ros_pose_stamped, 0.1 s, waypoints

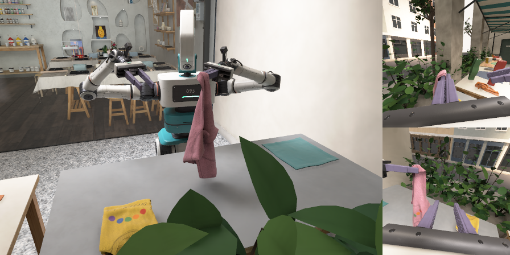R 456 -263 1238, 84 41 -36, 44 -90 0, 46. L 537 -50 1278, 68 -73 -4, -72 -68 14, 3. Base. Camera 1498 -323 1478, -90 22 -38, 24 97 0
right_pose: {position: {x: 0.4565, y: -0.2628, z: 1.2377}, orientation: {x: -0.802, y: -0.187, z: -0.553, w: 0.129}}
right_gripper: {position: 0.0457}
left_pose: {position: {x: 0.5366, y: -0.0495, z: 1.2779}, orientation: {x: 0.679, y: -0.241, z: 0.614, w: 0.322}}
left_gripper: {position: 0.0026}
base: {forward: 0.0000, left: 0.0000, turn_left: 0.000}

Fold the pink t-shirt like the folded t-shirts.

right_pose: {position: {x: 0.4570, y: -0.2593, z: 1.2131}, orientation: {x: -0.787, y: -0.222, z: -0.553, w: 0.160}}
left_pose: {position: {x: 0.5354, y: -0.0309, z: 1.2893}, orientation: {x: 0.713, y: -0.261, z: 0.580, w: 0.296}}
left_gripper: {position: 0.0014}
base: {forward: 0.0004, left: 0.0000, turn_left: 0.000}
